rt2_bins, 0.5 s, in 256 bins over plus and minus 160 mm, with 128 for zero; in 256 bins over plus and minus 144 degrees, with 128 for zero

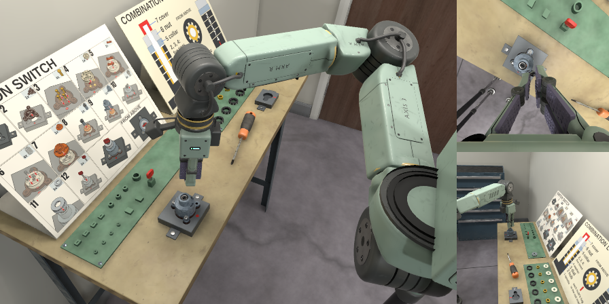R 610 -53 931, 8 5 -100, 53 -85 1, 8. Base. Camera 359 332 1457, 28 -65 -71, -90 -43 4

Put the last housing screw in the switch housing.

0 114 127 93 128 128 121 255 128 128 128
